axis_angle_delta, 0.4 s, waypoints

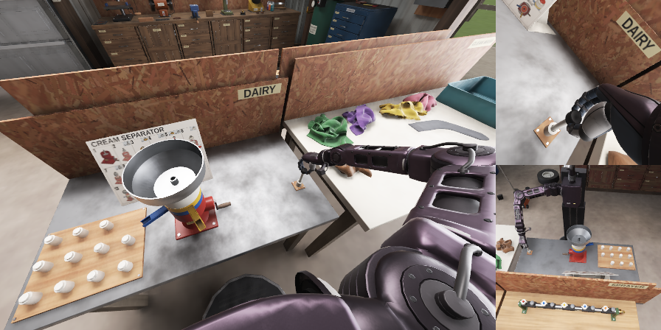R 472 -401 113, 0 0 -100, 96 26 0, 19, tips 13 24 104, 20 56 105, 5 55 105, -8 34 52, -17 34 47. Base. Head -18 50. Camera 124 -27 683, 61 -20 -77, -31 -95 0

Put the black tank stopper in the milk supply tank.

position: 0.0 0.1 1.2; gripper: 0.4; thumb: 0.1 1.6 -0.5; index: -0.1 -1.0 -0.3; middle: 0.0 -0.8 -0.3; ring: 0.0 0.0 -0.3; little: 0.0 0.0 -0.3
base: 0.0 0.0 0.0
